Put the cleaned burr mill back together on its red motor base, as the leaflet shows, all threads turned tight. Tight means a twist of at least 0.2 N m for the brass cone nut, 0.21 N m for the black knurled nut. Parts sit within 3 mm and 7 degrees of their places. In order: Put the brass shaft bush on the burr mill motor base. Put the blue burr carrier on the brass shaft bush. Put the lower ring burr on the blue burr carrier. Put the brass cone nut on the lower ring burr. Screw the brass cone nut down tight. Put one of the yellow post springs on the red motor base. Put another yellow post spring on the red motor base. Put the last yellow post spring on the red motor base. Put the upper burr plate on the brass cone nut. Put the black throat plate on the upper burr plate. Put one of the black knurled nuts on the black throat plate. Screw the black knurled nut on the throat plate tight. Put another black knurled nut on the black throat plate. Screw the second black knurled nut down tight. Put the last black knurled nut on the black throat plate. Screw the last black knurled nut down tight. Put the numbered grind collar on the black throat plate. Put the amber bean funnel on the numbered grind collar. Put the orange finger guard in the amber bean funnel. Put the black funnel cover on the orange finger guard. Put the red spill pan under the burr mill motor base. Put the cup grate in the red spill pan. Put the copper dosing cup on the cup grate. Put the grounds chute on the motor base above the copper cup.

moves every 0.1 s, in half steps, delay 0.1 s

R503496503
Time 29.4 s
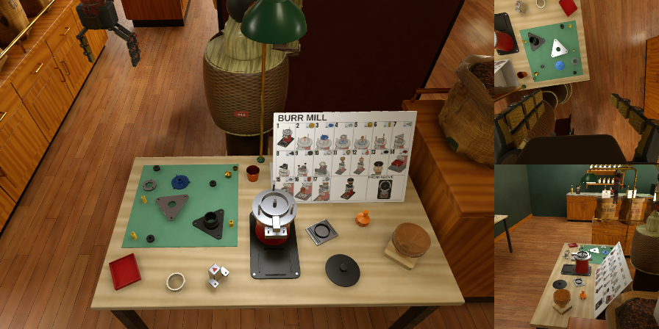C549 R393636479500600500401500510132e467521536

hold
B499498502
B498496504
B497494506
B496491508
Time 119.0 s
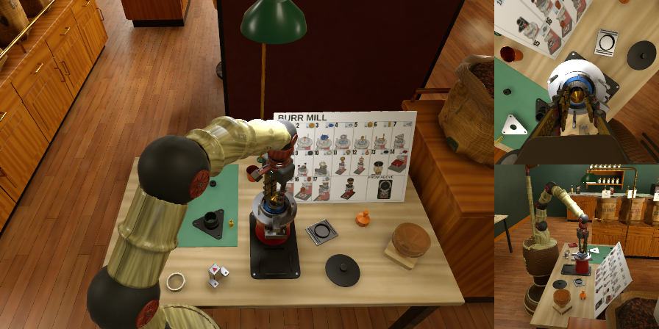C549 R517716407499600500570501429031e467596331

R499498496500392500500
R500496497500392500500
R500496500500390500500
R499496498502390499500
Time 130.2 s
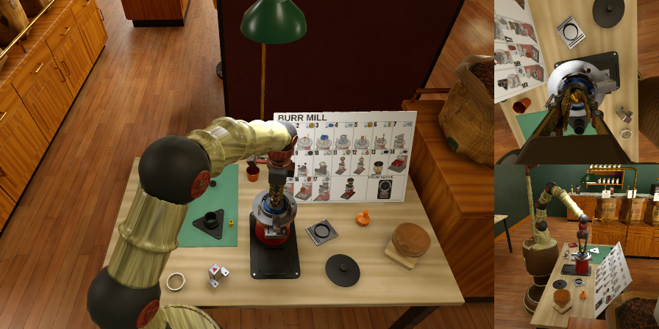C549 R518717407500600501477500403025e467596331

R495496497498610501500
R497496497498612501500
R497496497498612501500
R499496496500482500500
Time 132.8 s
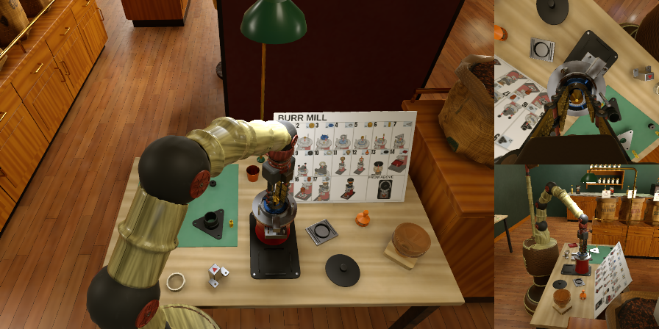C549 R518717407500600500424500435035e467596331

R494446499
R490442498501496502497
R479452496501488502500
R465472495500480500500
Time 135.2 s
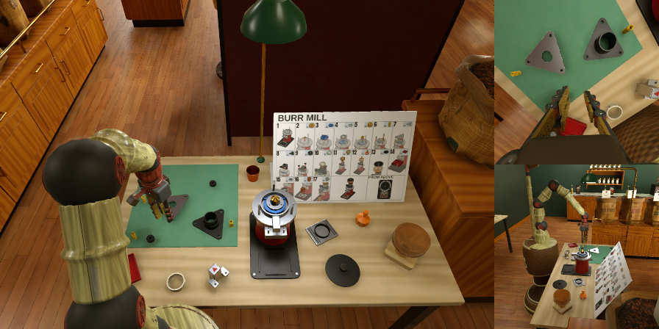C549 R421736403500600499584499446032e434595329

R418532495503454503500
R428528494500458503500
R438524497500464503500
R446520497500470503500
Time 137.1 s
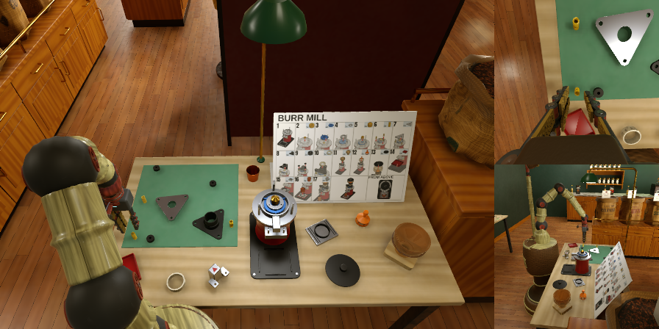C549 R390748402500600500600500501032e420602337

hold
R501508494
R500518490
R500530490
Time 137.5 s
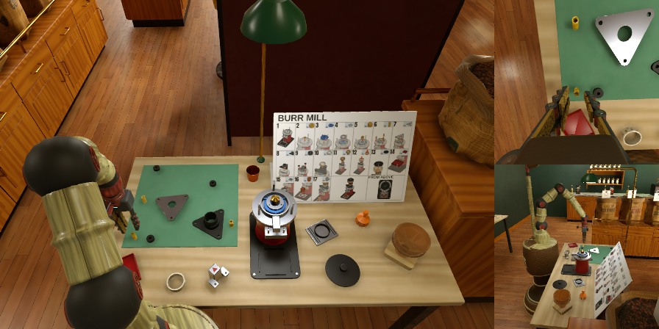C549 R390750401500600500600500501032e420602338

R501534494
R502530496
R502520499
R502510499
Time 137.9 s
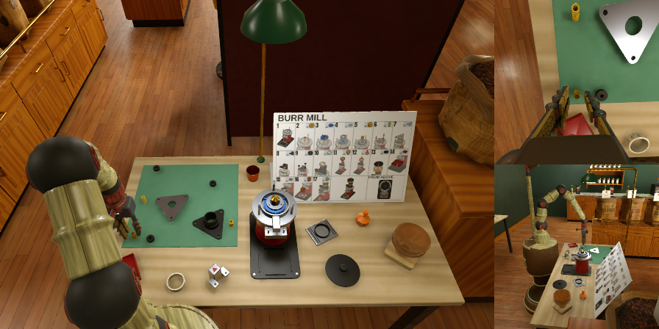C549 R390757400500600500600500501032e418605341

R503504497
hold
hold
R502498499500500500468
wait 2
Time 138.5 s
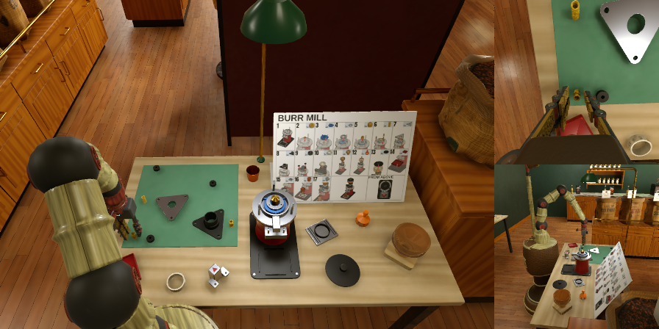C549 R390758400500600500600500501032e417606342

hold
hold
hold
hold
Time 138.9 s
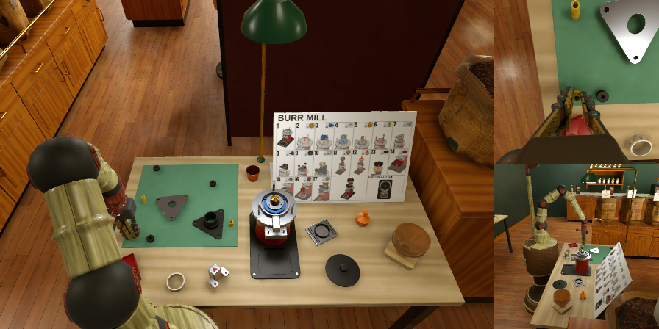C549 R390758400500600500600500501013e417606342

hold
hold
hold
R506482501
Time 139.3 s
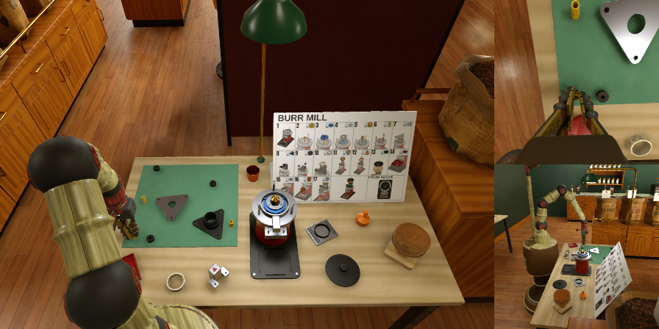C549 R390758400500600500600500501011e417606342

R514464501
R538452505
R563450511
R585452516
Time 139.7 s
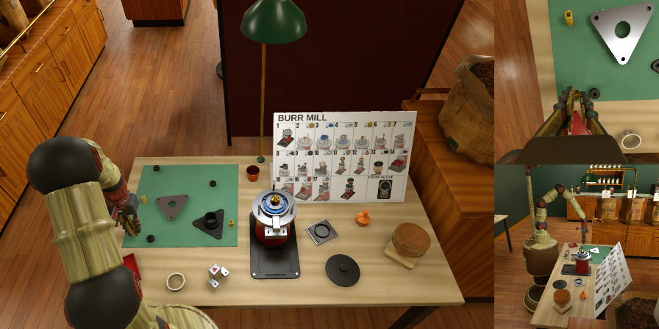C549 R394753401500600500600500501011e420603339

R599454517
R603454519
R603452519
R605452518
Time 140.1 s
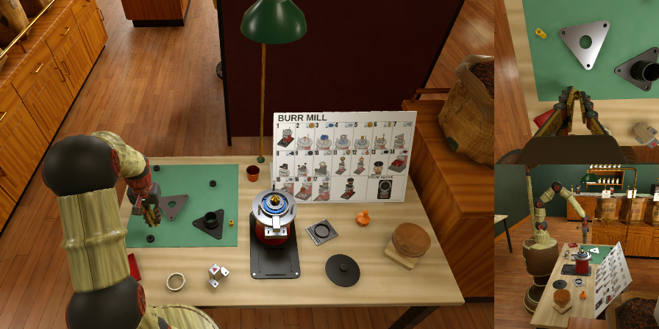C549 R413743404498600500600502501011e431598334

R605454518
R605454518
R605452518
R604452516
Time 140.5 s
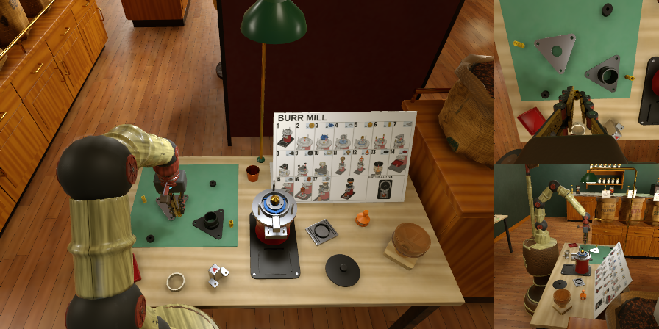C549 R438732409498600500600502501011e439595330

R603452519
R603454519499500498500
R603454519
R605452518
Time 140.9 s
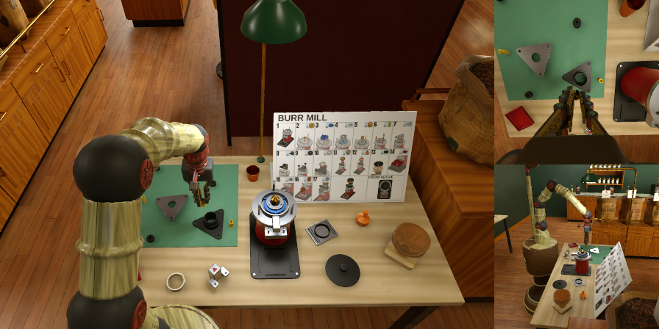C549 R460723413498600500600502501011e446593329

R604452516
R602454517
R602454517
R602452517
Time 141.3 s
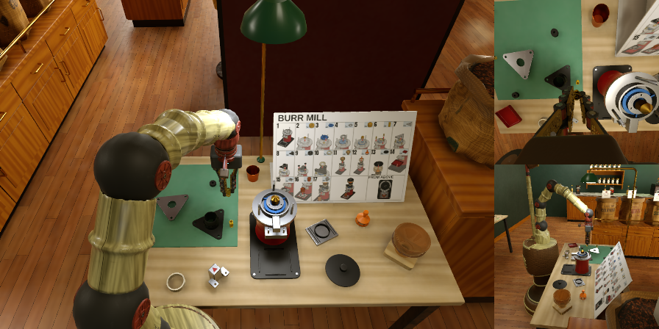C549 R482713416498600500600502501011e453593330

R604452516
R601454516
R595458515
R581464514
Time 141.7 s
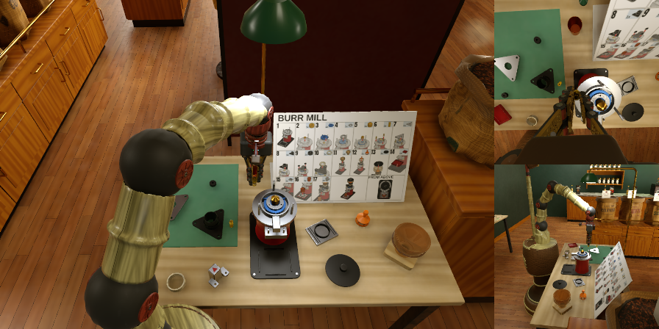C549 R503704420498600500600502501011e461594333

R566474508
R546488506
R531500503
R517504502
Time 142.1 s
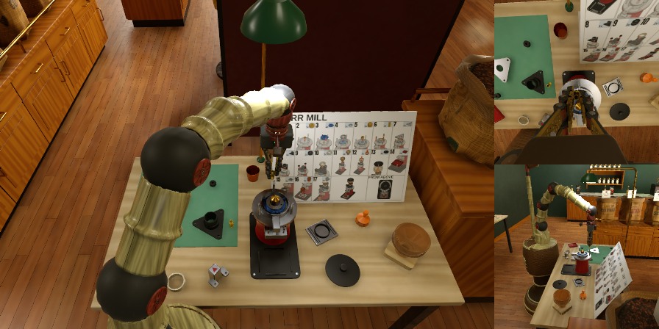C549 R516700422499600499600501501011e467597337

R510504500
hold
hold
hold
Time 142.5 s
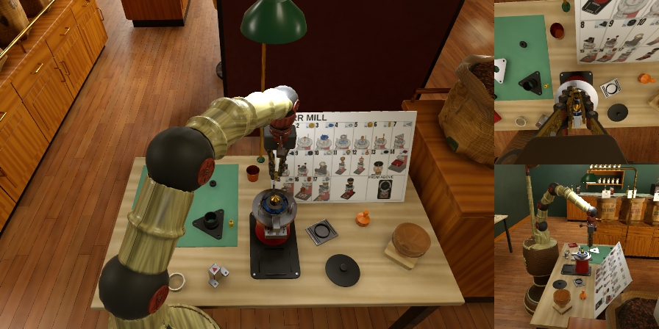C549 R518701423499600500600501501011e468598338

hold
hold
R496496495
hold
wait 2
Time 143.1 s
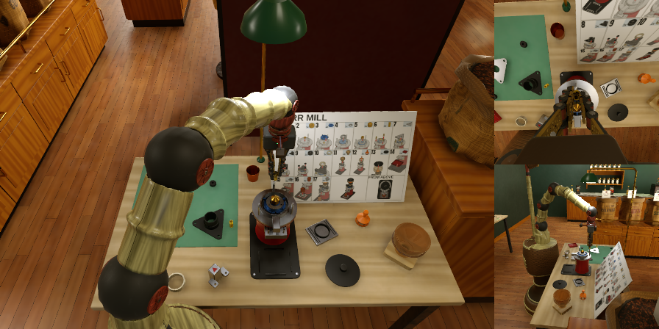C549 R518701423499600500600501501011e468597338

R499498498
hold
R497500500
R497502500503500500500
R497506500
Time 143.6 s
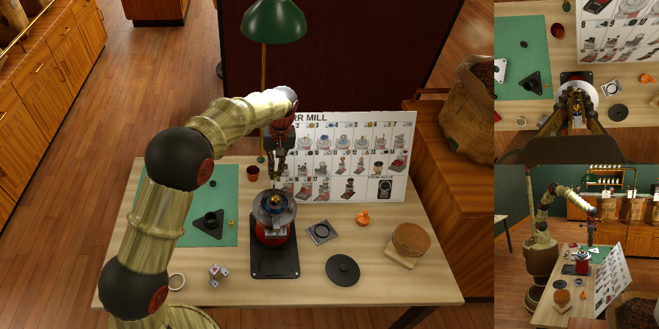C549 R518702423499600500600501501011e468598338

R497506497
R497508497
R500508497
R500508497
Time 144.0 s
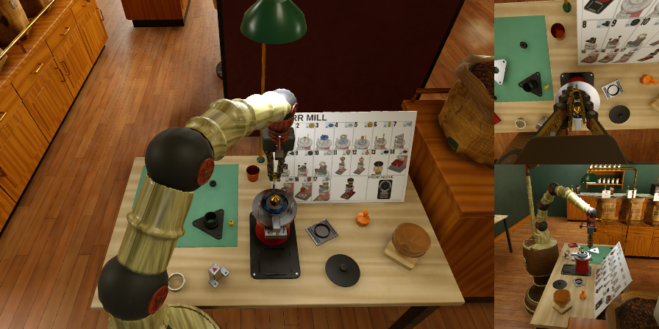C549 R517704423499600501600501501011e468598338

R499508498
R499508498
R499506498
R499508498
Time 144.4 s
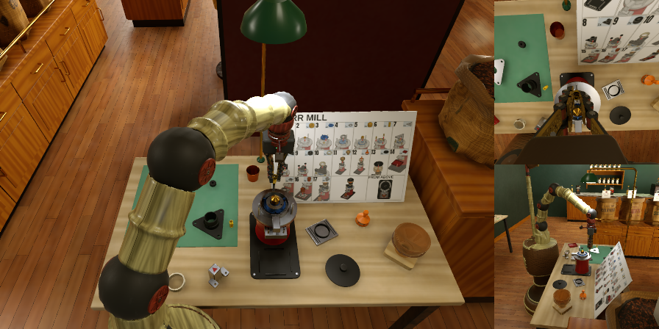C549 R517706423499600500600501501011e469599339

R499508498
R499508498
R499506498
R499506498
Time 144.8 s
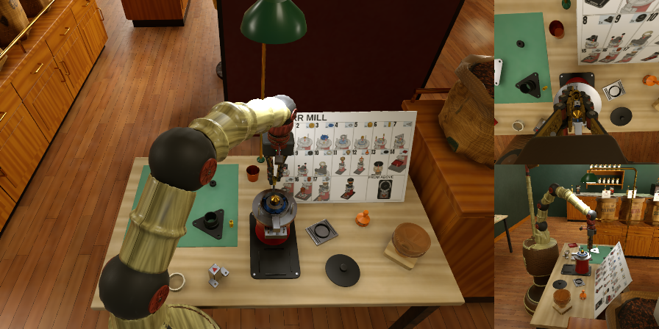C549 R517709423499600500600501501011e469599339

R499508498
R499508498
R499508498
R499508498
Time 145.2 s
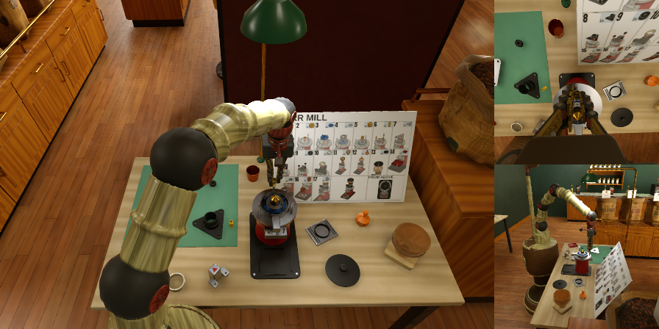C549 R517711423499600500600501501011e469600340

R499510498
R499510498
R499508498
R499508498
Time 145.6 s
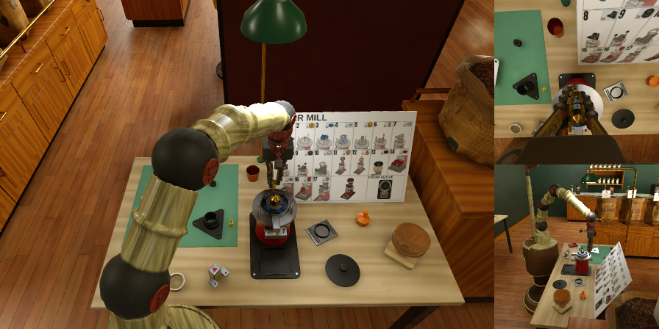C549 R517713423499600501600501501011e470601341

R499508498
R499508498
R499508498
R499508498
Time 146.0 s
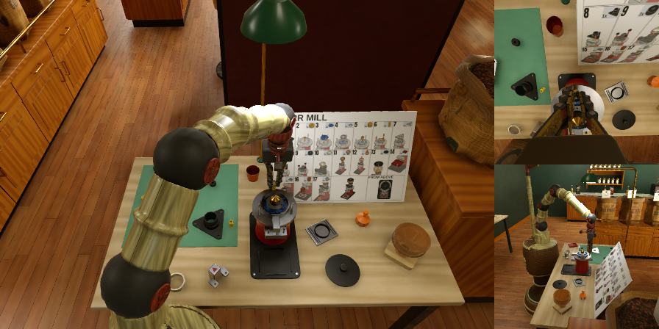C549 R517716423499600500600501501011e470601341

R499508498
R499508498
R499508498
R499508498
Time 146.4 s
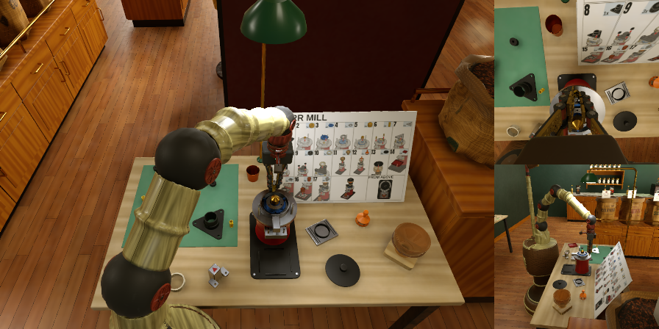C549 R517718423499600501600501501011e471602342

R499508498
hold
R499496498
hold
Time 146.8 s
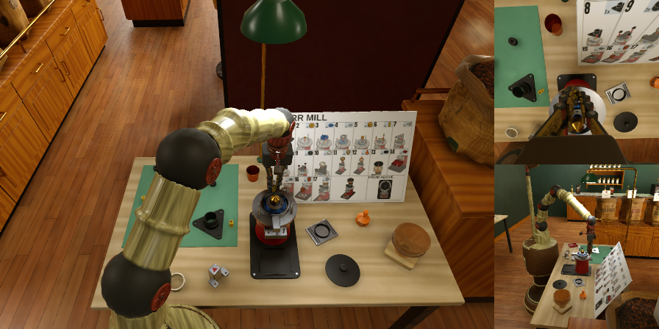C549 R517719423499600501600501501011e471602342

hold
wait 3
R499496498500500500510
hold
hold
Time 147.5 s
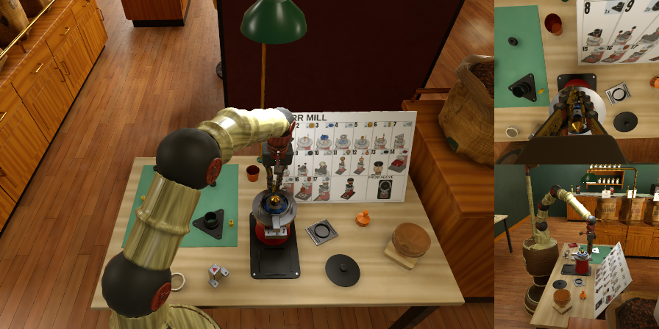C549 R517719423499600500600501501011e471602342

hold
hold
hold
hold
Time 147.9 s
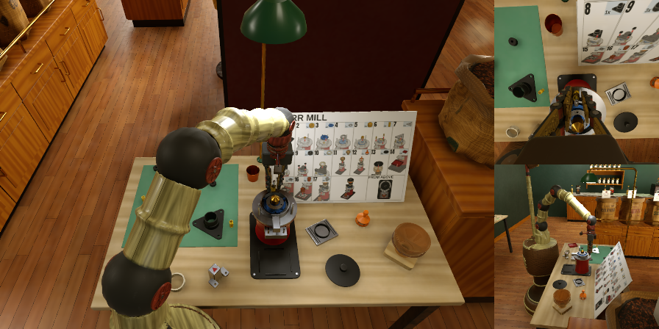C549 R517719423499600500600501501021e471602342

hold
hold
R499482496
R497462497
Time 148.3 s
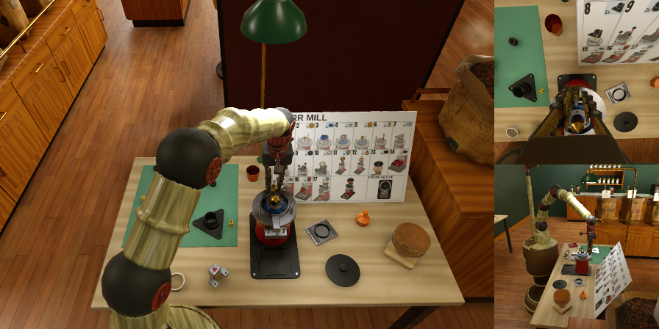C549 R517719423499600500600501501021e471602342

R492440499
R478430502500500500511
R458442503
R437466505
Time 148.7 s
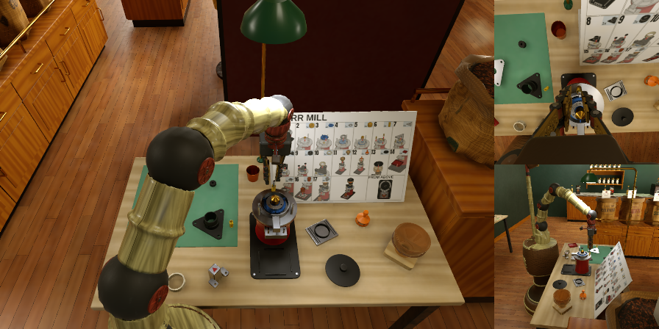C549 R514707424499600501600501501021e468599339

R417496509
R404514512
R397530509
R397534509
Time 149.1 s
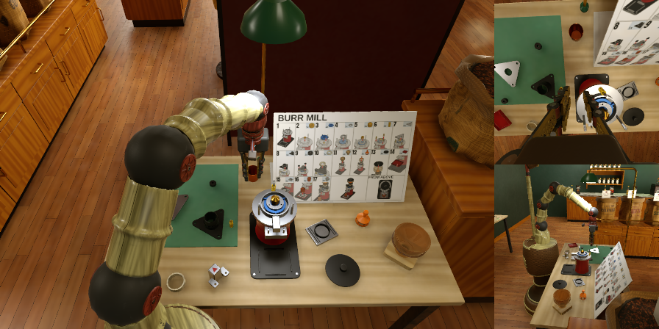C549 R496708426500600500600500501031e461596337

R398536511
R400534510
R400536510
R398536511
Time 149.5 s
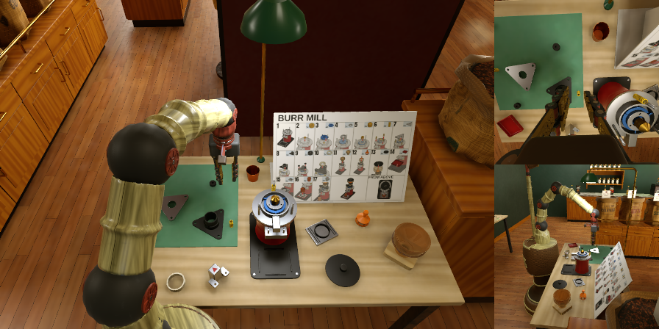C549 R475716429500600500600500501032e454597339

R398536511
R400534510
R400536510
R400536510500500500500
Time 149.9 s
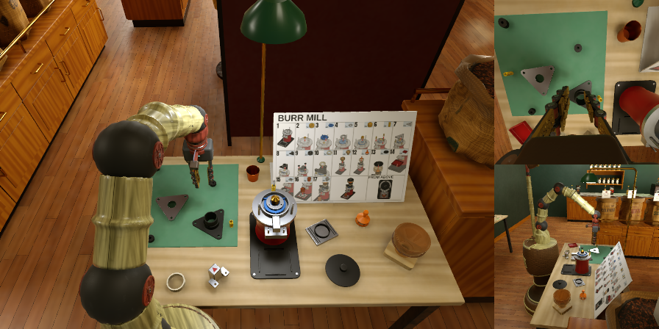C549 R456723432500600500600500501032e446599343

R398536511
R398534511
R400536510
R400536510
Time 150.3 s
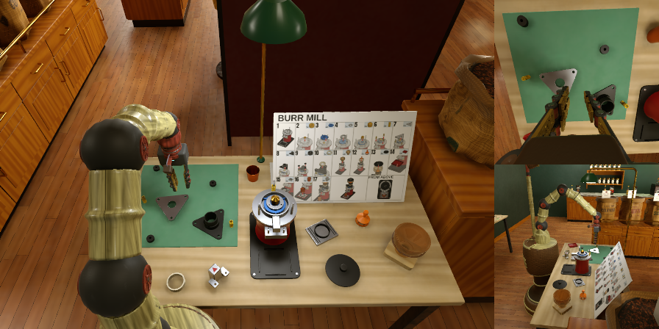C549 R431732435501600499600499501032e438603349

R401536511
R401534511
R402534510
R408532511
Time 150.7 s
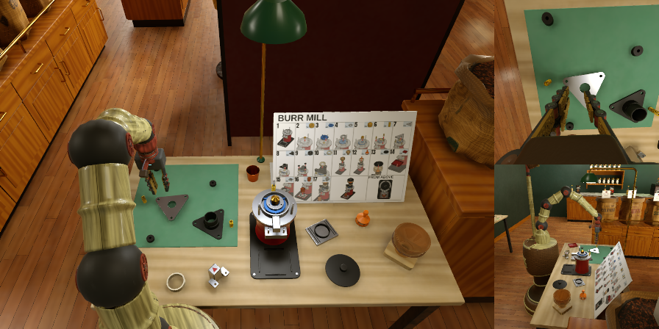C549 R410741438501600499600499501032e428608355

R422526509
R439520508
R457514504
R471508503
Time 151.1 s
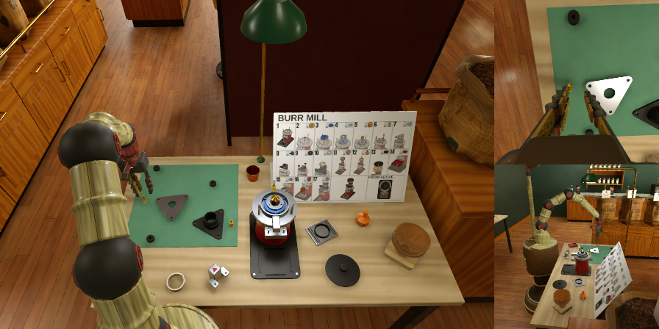C549 R396746440501600499600499501032e420614360

R483504501
R490500500
hold
hold
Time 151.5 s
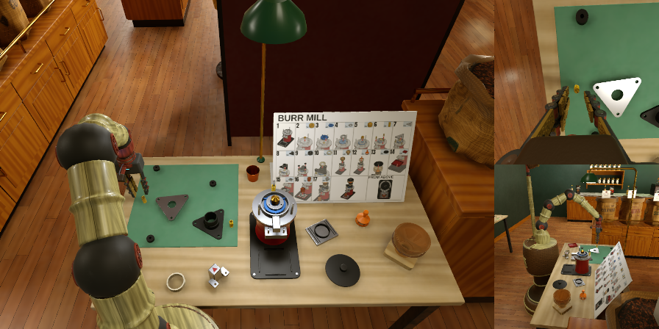C549 R391748440500600500600500501032e418615361

hold
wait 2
R503498500
hold
hold
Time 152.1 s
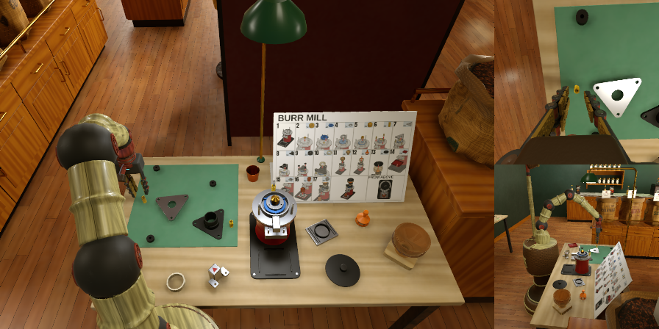C549 R391748441500600500600500501032e418615361

hold
R502508499
R502520499
R502530499
R500532500
